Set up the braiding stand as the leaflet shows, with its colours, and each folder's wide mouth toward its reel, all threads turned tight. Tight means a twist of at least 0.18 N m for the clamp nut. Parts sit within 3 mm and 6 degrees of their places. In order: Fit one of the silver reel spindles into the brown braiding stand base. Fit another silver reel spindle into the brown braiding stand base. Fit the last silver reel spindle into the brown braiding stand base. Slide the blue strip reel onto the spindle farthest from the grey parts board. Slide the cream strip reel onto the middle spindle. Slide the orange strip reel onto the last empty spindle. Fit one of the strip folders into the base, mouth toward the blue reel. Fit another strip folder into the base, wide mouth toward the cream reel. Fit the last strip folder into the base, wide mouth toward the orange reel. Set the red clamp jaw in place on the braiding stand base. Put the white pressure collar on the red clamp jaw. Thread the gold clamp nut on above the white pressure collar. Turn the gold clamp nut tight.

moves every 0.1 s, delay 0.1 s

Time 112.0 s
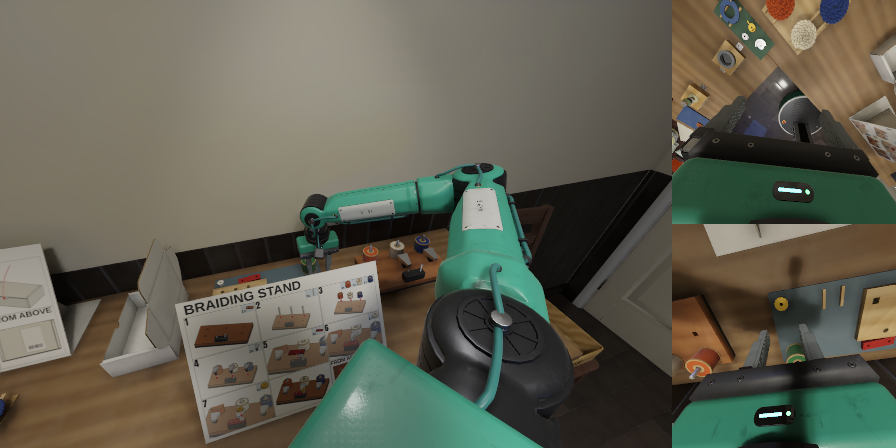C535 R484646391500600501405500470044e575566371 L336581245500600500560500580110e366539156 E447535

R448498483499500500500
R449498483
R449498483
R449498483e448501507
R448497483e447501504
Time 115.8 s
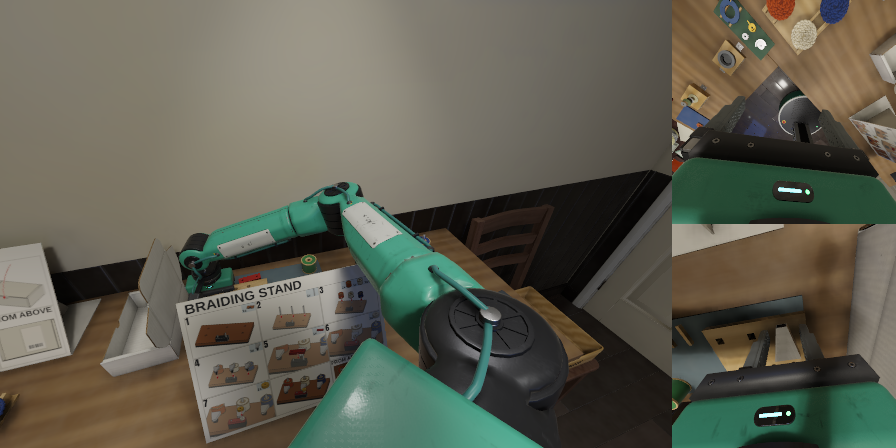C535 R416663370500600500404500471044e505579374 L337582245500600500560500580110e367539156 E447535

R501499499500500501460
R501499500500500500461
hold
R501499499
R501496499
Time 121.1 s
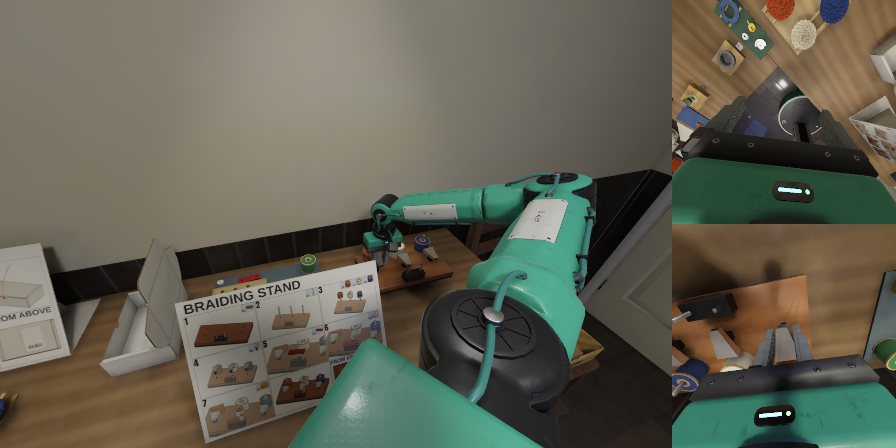C535 R535655408499600501404500470026e603564353 L336581245500600500560500580110e366539156 E447535

R500504498
R500504499
R500504499
R500506499
R501508499
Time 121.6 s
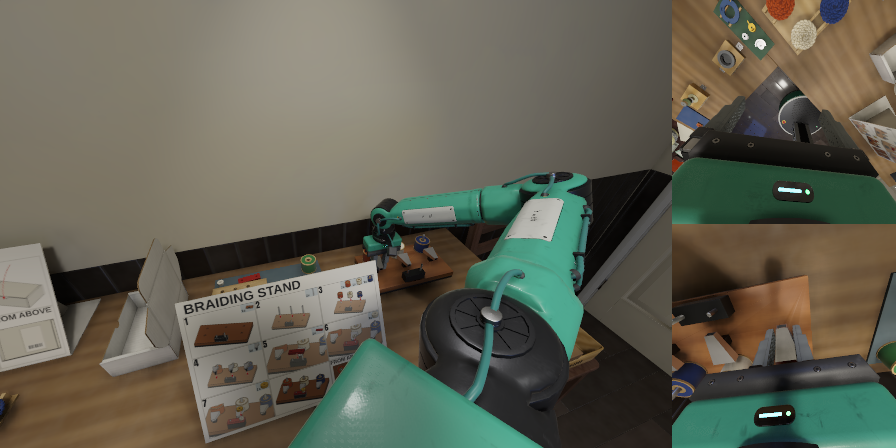C535 R535659407500600501404500470026e602564354 L336581245500600500560500580110e366539156 E447535

R500507499
R500504499
R500502499
hold
hold
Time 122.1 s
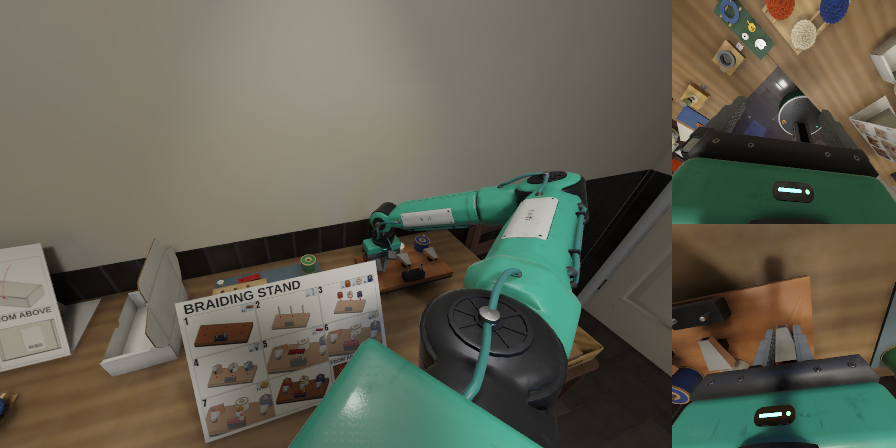C535 R535661408500600501404500471026e600564355 L336581245500600500560500580110e366539157 E447535

hold
R501501499500499500510
hold
hold
R500498498
R499491498501499500500
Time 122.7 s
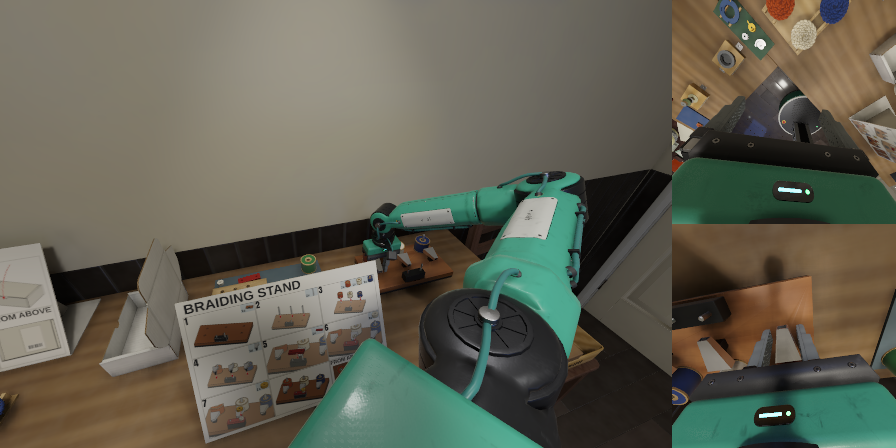C535 R535662407500600501405500470036e600564355 L336581245500600500560500580110e366539156 E447535

R498480499501496500500
R495476499501491501500e505502495
R491477499501486501500e503503497 Le499502502
R486480499502483500540
R482484499503481500540
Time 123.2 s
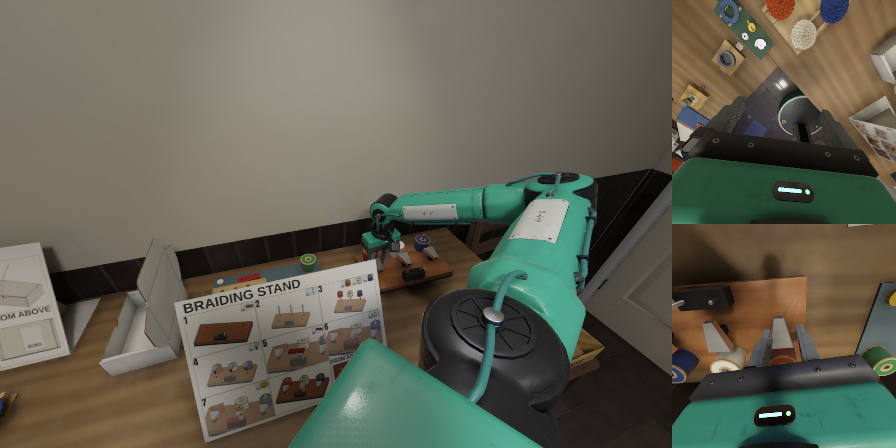C535 R533653408499600503410500457036e603564353 L336581245500600500560500580110e366540157 E447535

R481488498502481500534
R480489498502482500500
R479491499502482500500
R479493498502482500500
R478494499503482499500
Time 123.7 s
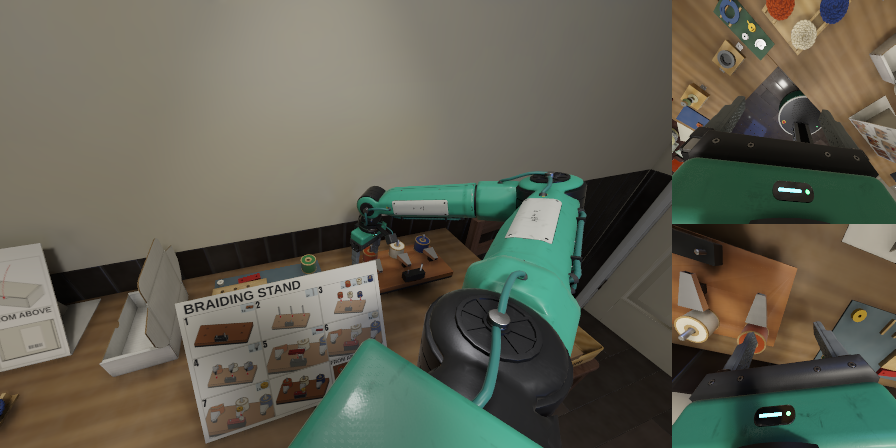C535 R522647407497600506430503428084e599565356 L336581245500600500560500580110e366540157 E447535

R477496499503482499500
R477497498503482499500
R478497498503482499500
R478497499503481500500
R477497498503482500500
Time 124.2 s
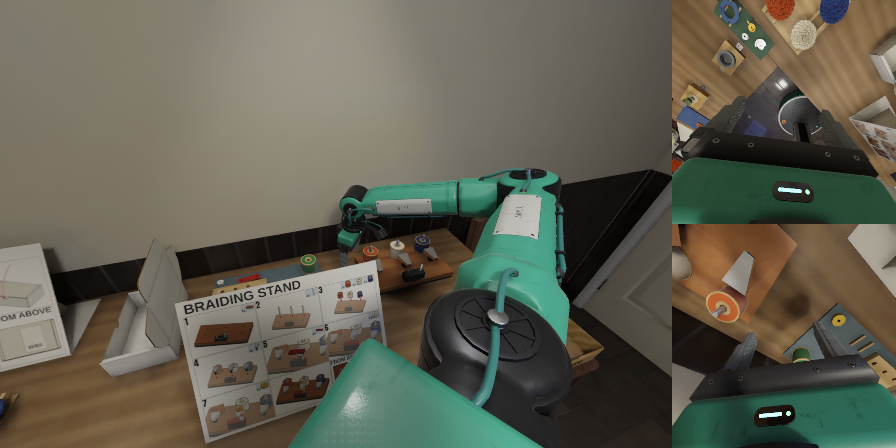C535 R510645407496599510459508409084e593565361 L336581245500600500560500580110e366540156 E447535

R478498498503482499500
R477499499503482498500
R477499499503482498500
R478500498503482498500
R478501498503482498500e481499511
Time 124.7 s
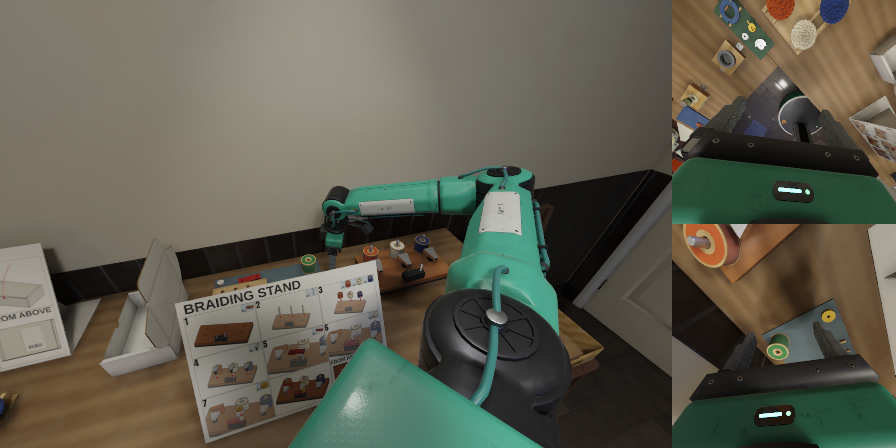C535 R497645407494599514494514401084e584566366 L336581245500600500560500580110e366540156 E447535

R478501499503482499500e481498511
R478501499503482499500
R478502498503482498500
R477502499504482497500
R477502499504482497500
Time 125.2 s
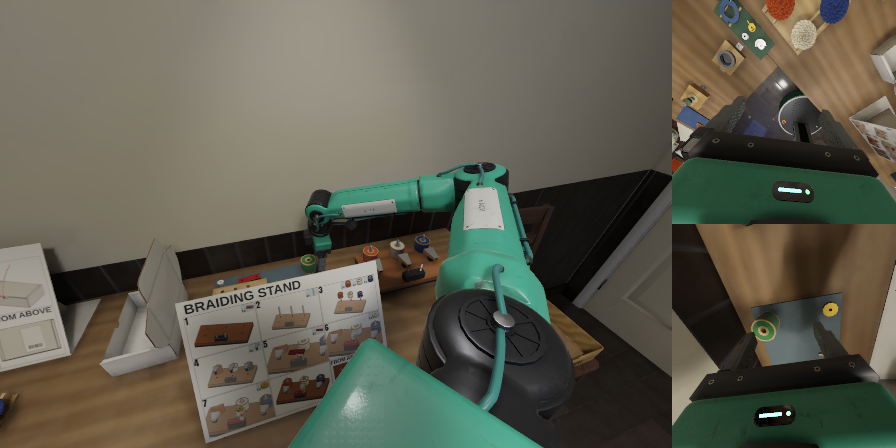C535 R484646406492598517529519406084e575566371 L336581245500600500560500580110e366540156 E447535

R478502498503482498500
R478502498503482498500
R478502499504482497500
R478502499504482497500
R478502498504482497500
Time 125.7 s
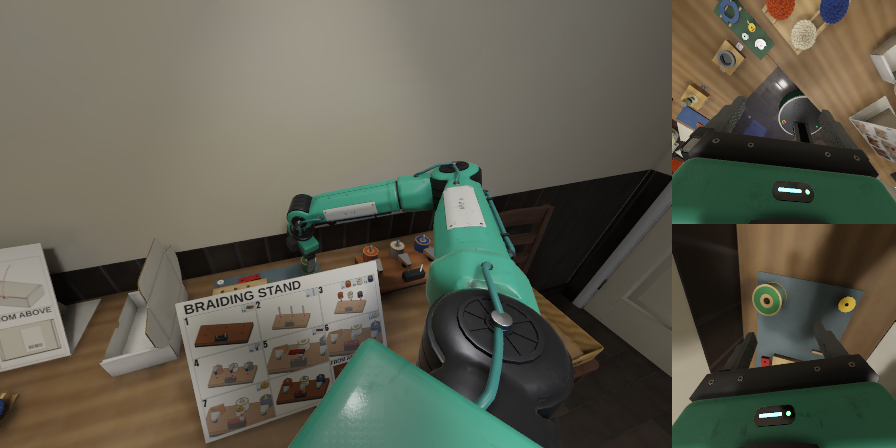C535 R471648406491597521560522423084e564567375 L336581245500600500560500580110e366540156 E447535

R478502499504483497500
R479502499504483497500
R478502499504482497500e476498505
R478502499504482497500
R478502499504483496500
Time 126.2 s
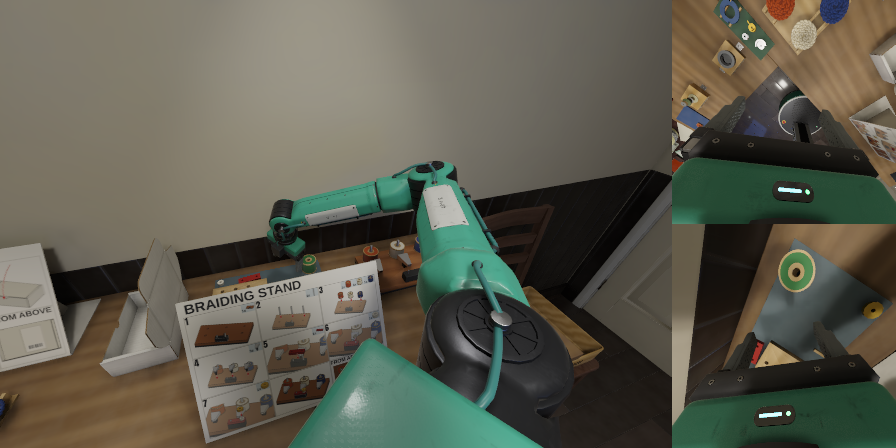C535 R459650406489596525584522450084e553568378 L336581245500600500560500580110e366540156 E447535

R478502498504483496500
R478502499504482496500
R479502499504482496500
R479502499505483496500
R478502498505483496500
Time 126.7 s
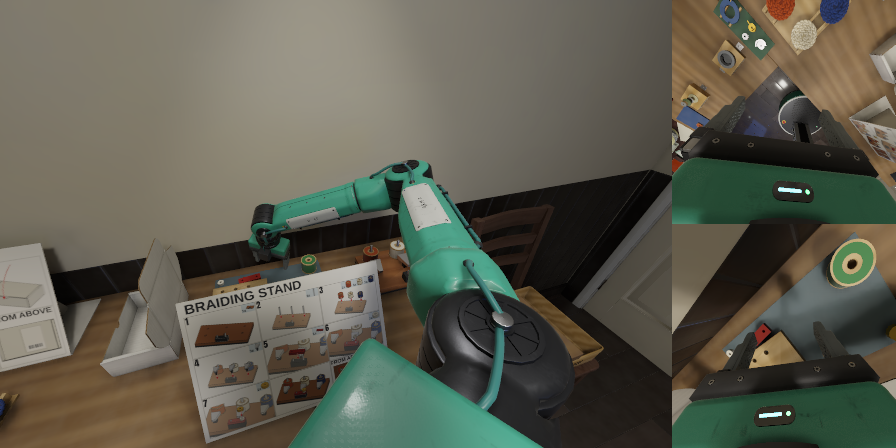C535 R446652406488595528597517483084e541568379 L336582245500600500560500580110e366540156 E447535

R478502498504483495500
R478503499504483495500
R478503499505483495500
R479504499505483495500
R479506499504483495500
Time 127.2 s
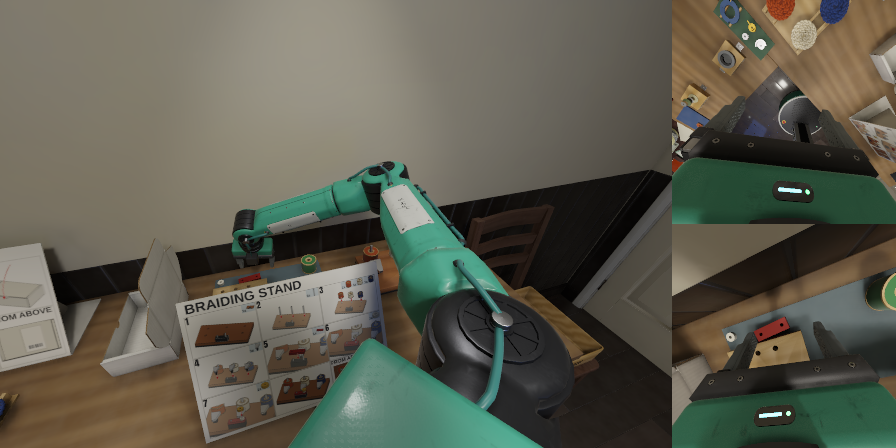C535 R434654406487594532598508517084e528569379 L337582245500600500560500580110e366540156 E447535

R483509499504485496500
R490512499503490498500e484504498
R495510499502495499500e488503498 Le499500504
R499504500
hold
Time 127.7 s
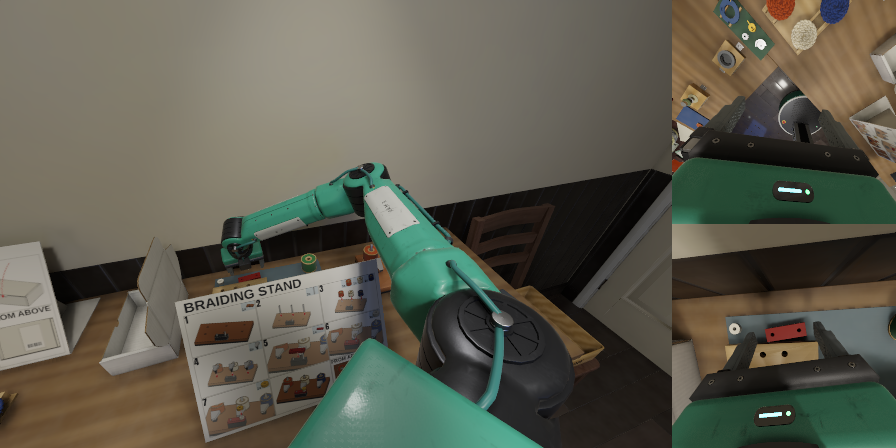C535 R426659406486593535592500539084e520570378 L337581244500600500560500580110e366539156 E447535

hold
hold
R501509499
R501518498500499500500
R501519499
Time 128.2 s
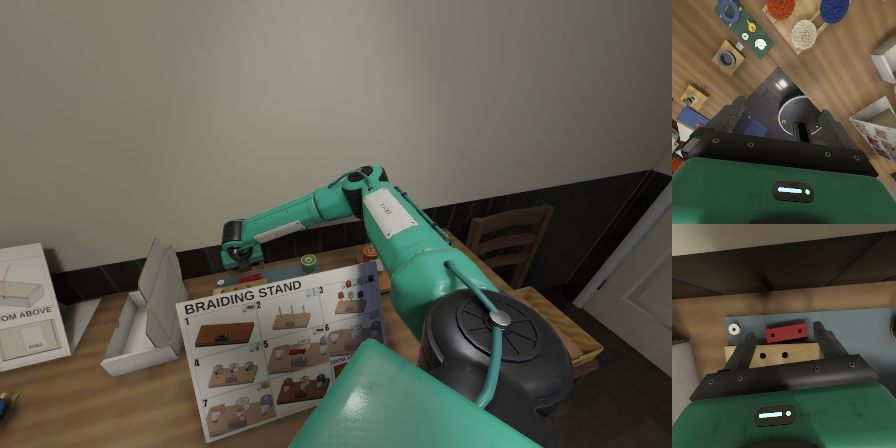C535 R426662406486593535592500539084e519572378 L337581245500600500560500580110e366540156 E447535

R501514500
R501509499
R501504499
R501501499
hold
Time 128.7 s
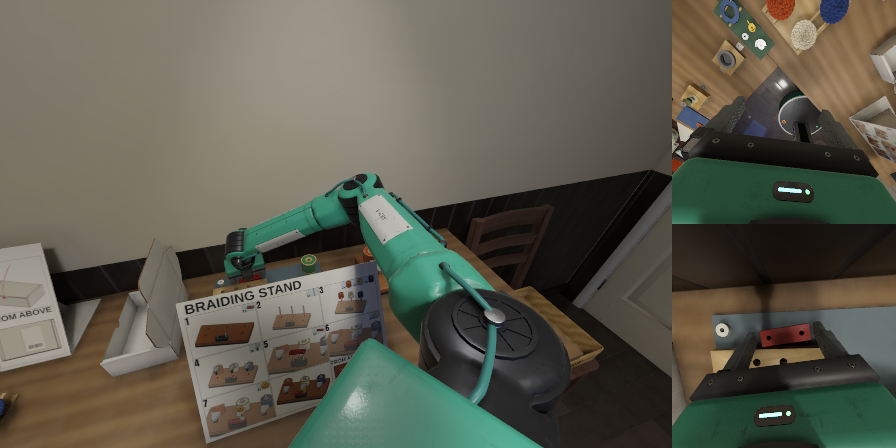C535 R426669405485593535592499540084e517576377 L337581245500600500560500580110e366540156 E447535

hold
R501499500500500500460
R501499500500500500460
R501498499500500501460
R501498499500500501490
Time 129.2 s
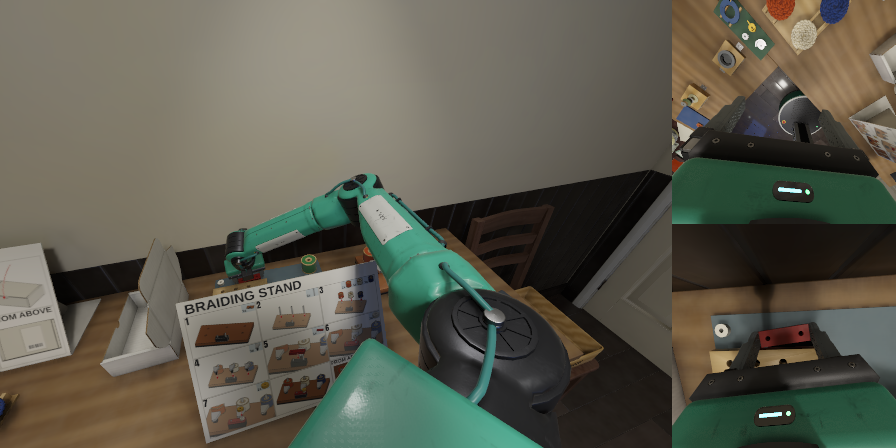C535 R426669405485593535592499540071e517576377 L337581245500600500560500580110e366540156 E447535

R501498500500500500490
R501493500500500500490
R500487499
R501480499
R501477499
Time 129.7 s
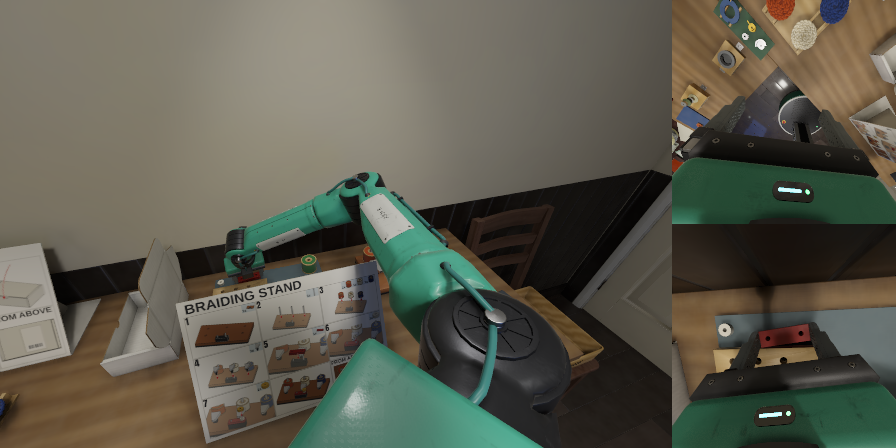C535 R426667405485593534592500540071e518575377 L337582244500600500560500580110e366540156 E447535

R501484499
hold
hold
hold
hold
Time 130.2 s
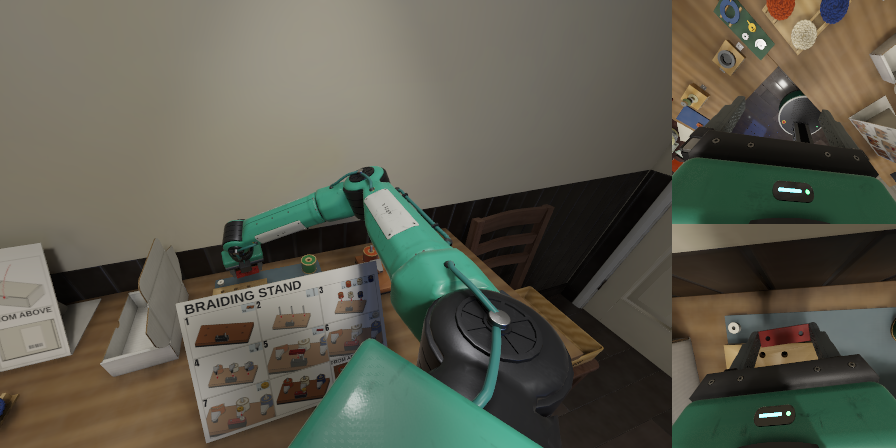C535 R426660405485593534592500540071e520572378 L337581245500600500560500580110e366540156 E447535

hold
hold
R502499499
hold
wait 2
R511490499
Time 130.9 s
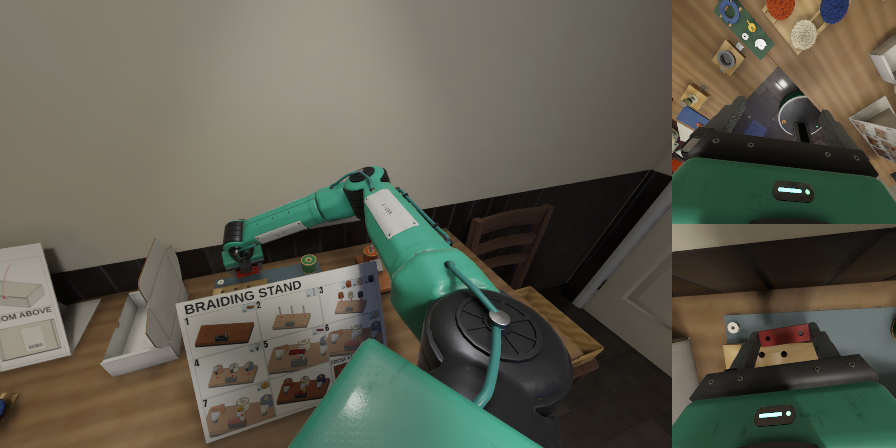C535 R426661405485593534592500540071e520572378 L337581245500600500560500580110e366540156 E447535

R523481499500501500500
R534476500
R541476499
R545474499500501500500
R546474499e543488498
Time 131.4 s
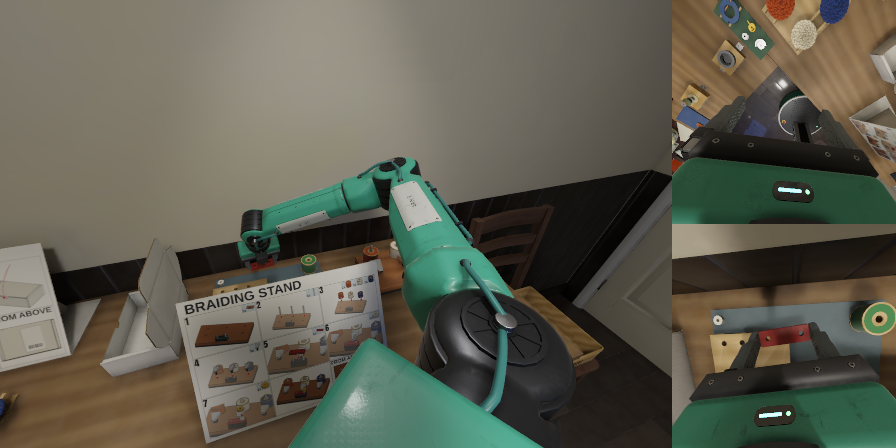C535 R442650405485593535592500539071e535567379 L337581244500600500560500580110e366540156 E447535

R545474499499501499500e543488495 Le499499504
R545474499
R545473499499501499500
R546473499500502500500
R547473498
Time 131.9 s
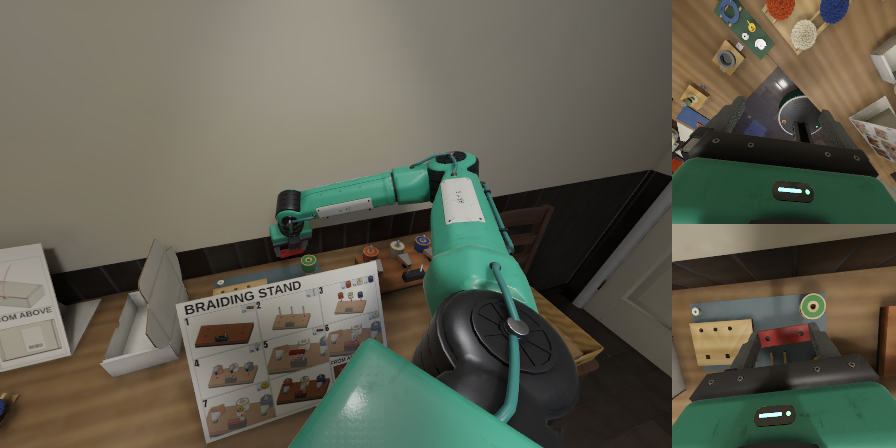C535 R467636405486593534593500538071e562562376 L336582245500600500560500580110e366540156 E447535

R546473499500501499500
R545473499499501499500
R545474499
R546475499500501500500
R547477499500502500500
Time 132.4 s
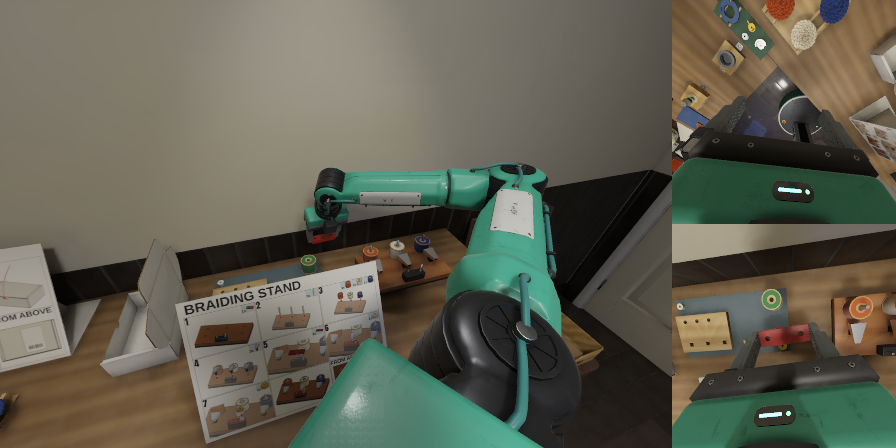C535 R492622405487593534593500536071e588564364 L336582245500600500560500580110e366540156 E447535

R550483499e536513470
R551491499500501499500e534516469
R551500499
R551508498500501499500
R550516498500502500500
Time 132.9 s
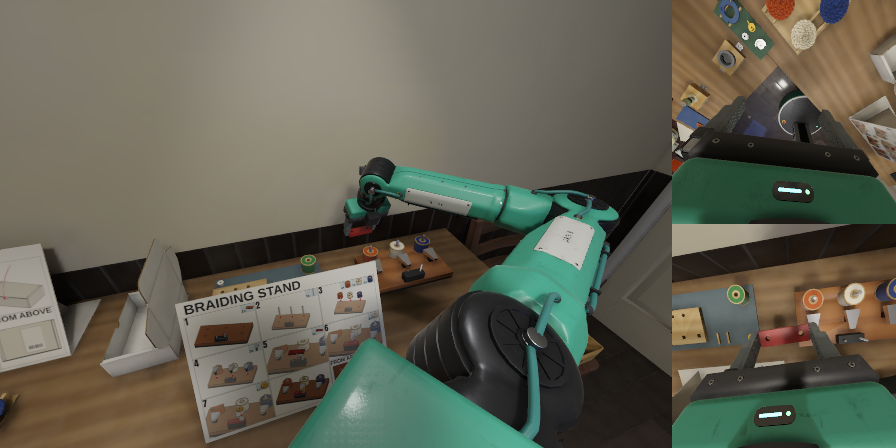C535 R520617405488593534594500534071e608571347 L336582245500600500560500580110e366540156 E447535

R547521498
R546523498500501500500e519510468
R545524498
R543523499500501500500
R541522499e512504474
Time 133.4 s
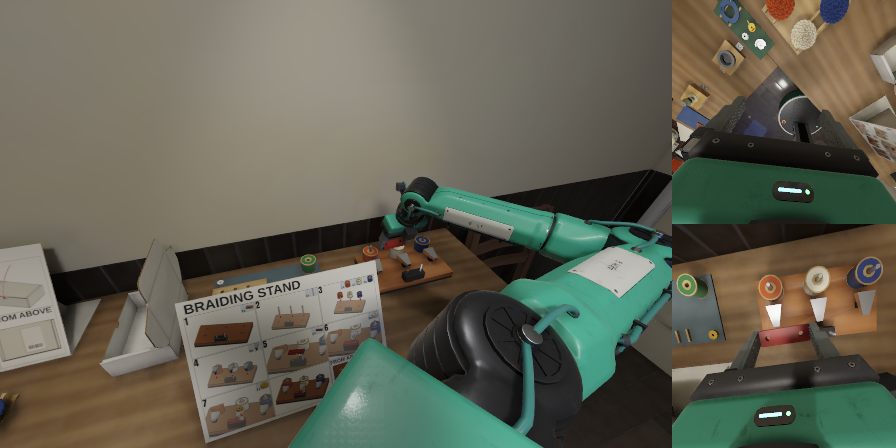C535 R545630405488593534595500532071e622576327 L336581245500600500560500580110e365540157 E447535

R536521498500501499500e509504479
R531520498e507502483
R524519498500501500500e505503487
R517517499e502503493
R509515499e501502497
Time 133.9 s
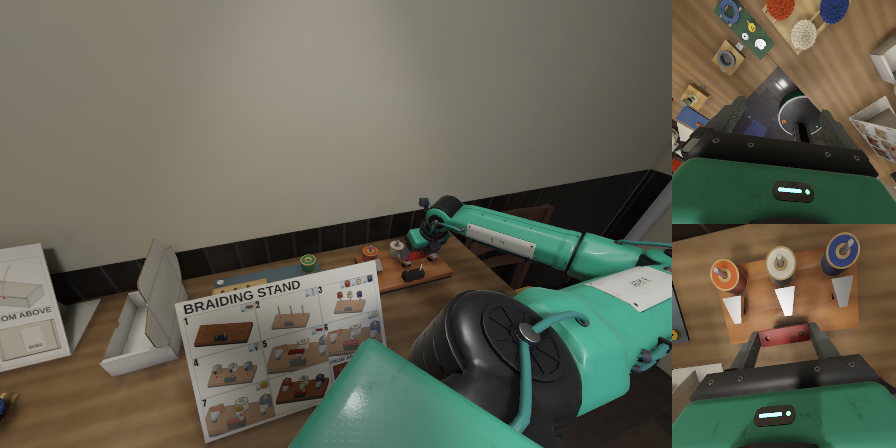C535 R562642405489593534595500531071e627577315 L336581245500600500560500580110e365540157 E447535

R503512498e500501500
R501507498e499501502
hold
R500498499
hold
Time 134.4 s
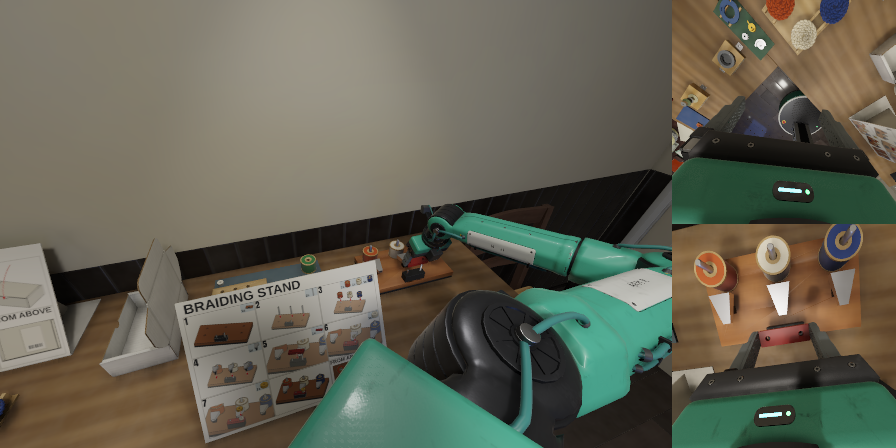C535 R564647405489593534595500531071e627578314 L336581245500600500560500580110e365540157 E447535

hold
hold
hold
R499499499
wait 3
R501499498502500500500
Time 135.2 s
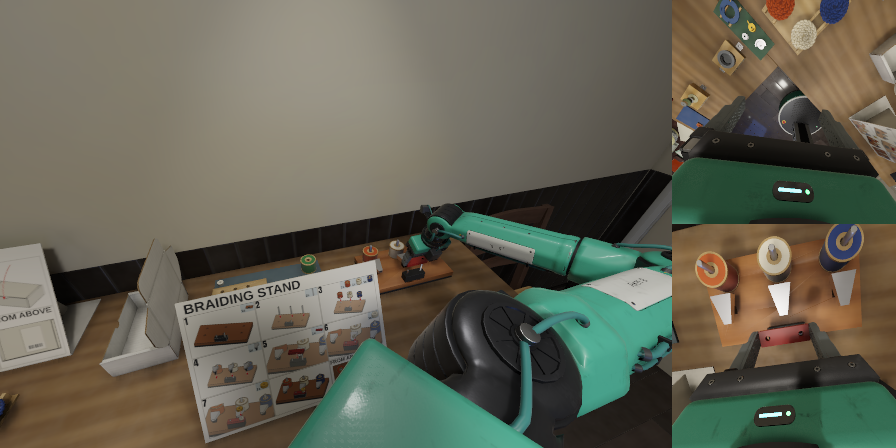C535 R563647405489593534595500531071e627578315 L336581245500600500560500580110e365540157 E447535

R502500498503500501500
R502502498
R501504499
R501504499
R500504499
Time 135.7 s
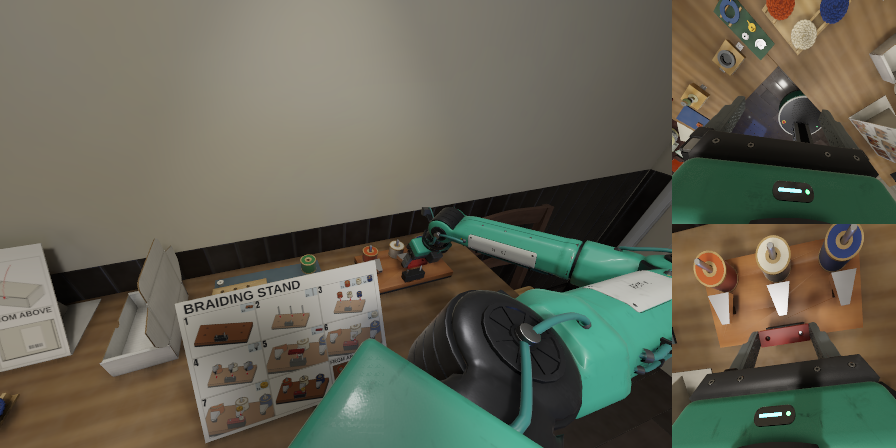C535 R564648405489592536595500531071e627579313 L336581245500600500560500580110e365540157 E447535

R500503499
R500503499
R501503499
R501504499e499504501
R500504498
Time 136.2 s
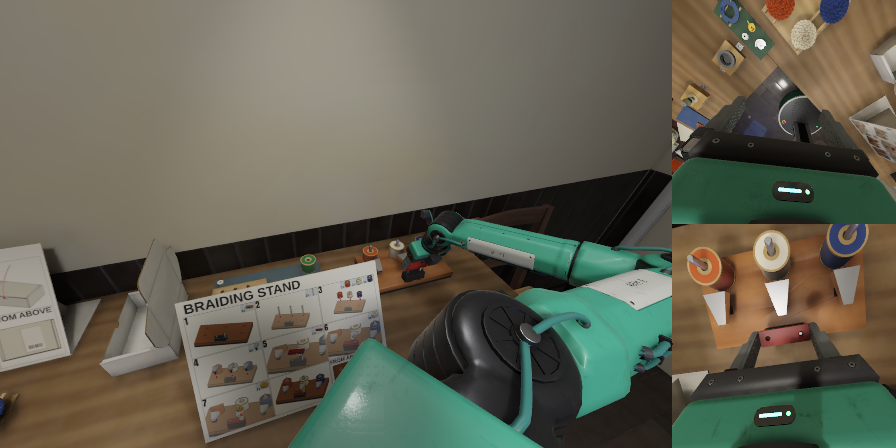C535 R564651405489592536595500531071e627579314 L336581245500600500560500580110e365540157 E447535

R500504498
R500503499
R500503499
R500506499
R501509499
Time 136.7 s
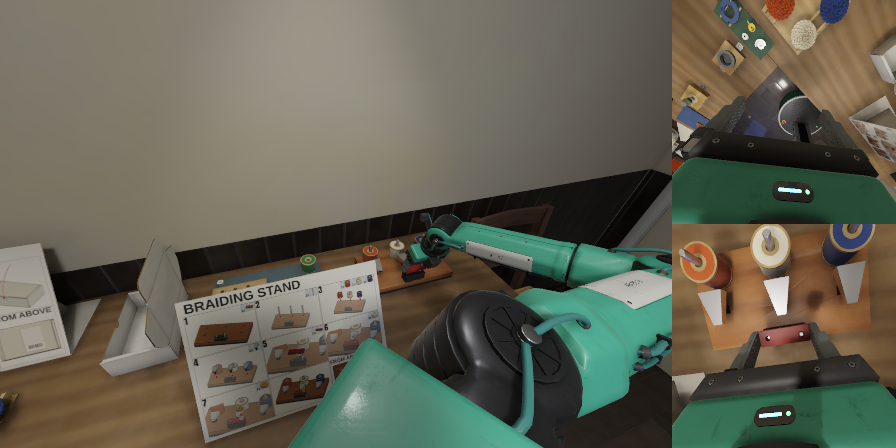C535 R564654405489592536595500531071e627580314 L336581245500600500560500580110e365540157 E447535

R501507499
R500504499
hold
hold
R500500499500500500510
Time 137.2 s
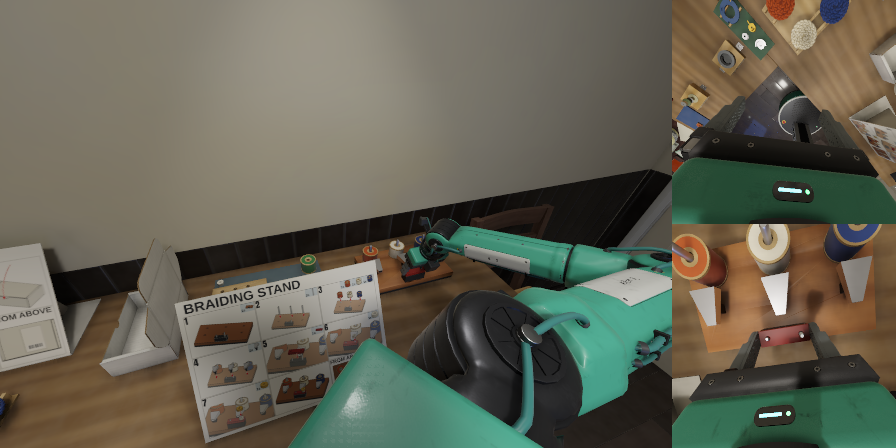C535 R564657405489592537595499531071e627579315 L336581245500600500560500580110e365540157 E447535

hold
hold
hold
R500491499e500501499
R499477499e501499497
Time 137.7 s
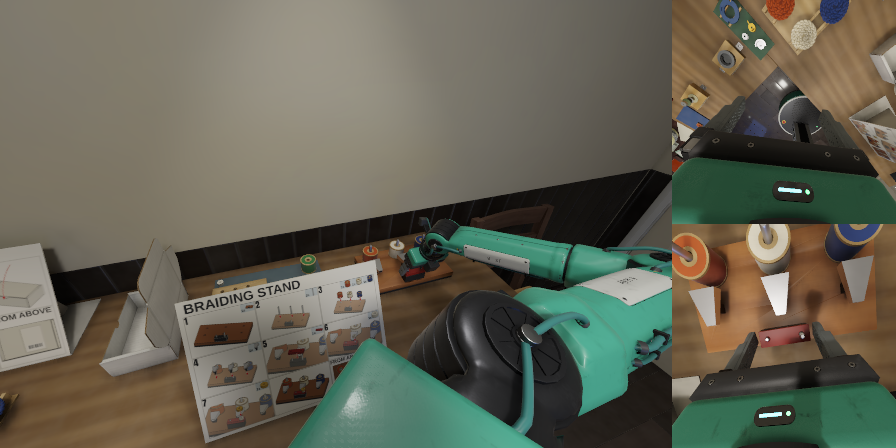C535 R564657405489593536595499531081e627579315 L336581245500600500560500580110e365540157 E447535

R491467498500499500460e500496501
R479463498500498500460e497496509
R468462499500498500460e494496517
R461464499500498500478e491494524
R459466499500497500500e488494528
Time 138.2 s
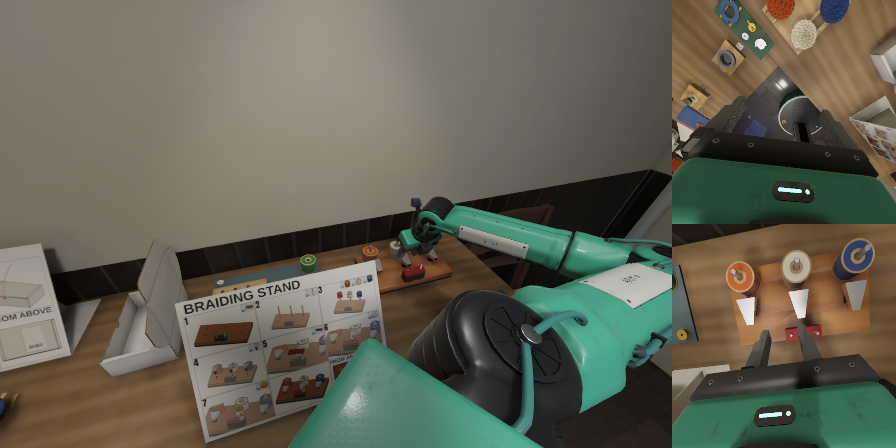C535 R553638405488592536594499533032e626578318 L336581245500600500560500580110e365540157 E447535

R459467499500497500500e486494530
R458467498500497500500e483495532
R457467498500497500500e479494535
R457470499500497500500e477491536
R454475499e475489537
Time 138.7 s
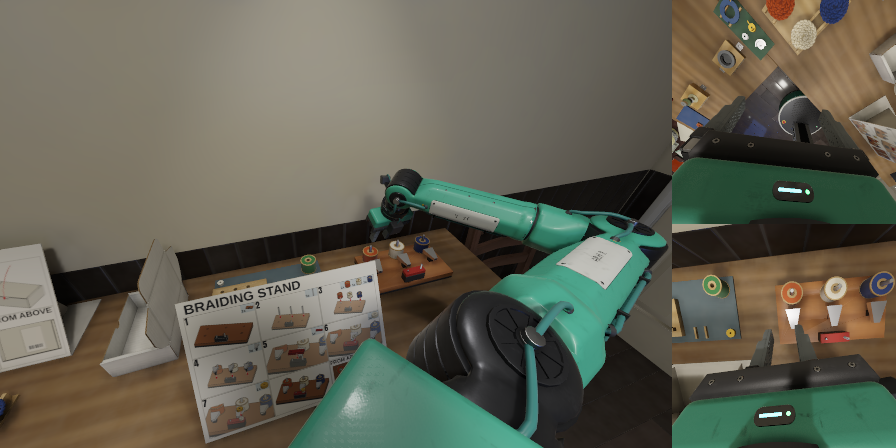C535 R529621404486593535592499538032e618575334 L336582245500600500560500580110e365540157 E447535

R451484498499498500500e470488539
R448492498499497500500
R448500498500497500500
R448506498500497501500
R449510498500497501500
